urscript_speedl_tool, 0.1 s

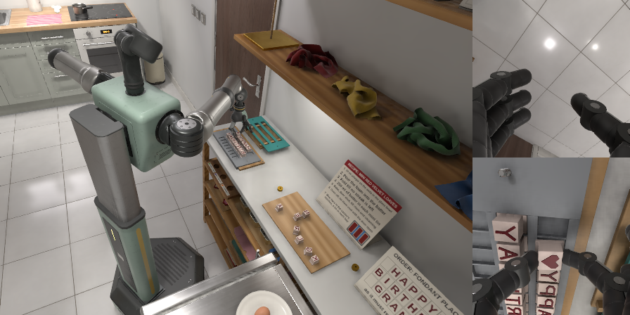R 76 1025 1395, 2 100 -10, 82 4 57, 18, tips 0 -20 144, 23 79 145, 0 16 145, -23 81 144. L -727 1110 1556, -1 100 -1, -87 0 49, 40, tips 0 29 145, 23 -28 147, 0 -28 147, -23 -28 147. Base. Camera 1104, 4 66 75, 100 -6 0

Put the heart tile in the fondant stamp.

speedl(in_tool([0.003, 0.002, 0.015, 0.00, 0.00, 0.00]), a=5) # right
rq_move(248) # right
set_thumb([0.000, 0.000, 0.000]) # right
set_index([0.000, 0.000, 0.000]) # right
set_middle([0.000, 0.000, 0.000]) # right
set_ring([0.000, 0.000, 0.000]) # right
speedl(in_tool([0.004, -0.005, -0.005, 0.00, 0.00, 0.00]), a=5) # left
rq_move(174) # left
set_thumb([0.000, 0.000, 0.000]) # left
set_index([0.000, 0.000, 0.000]) # left
set_middle([0.000, 0.000, 0.000]) # left
set_ring([0.000, 0.000, 0.000]) # left
set_base([0.000, 0.000, 0.00])
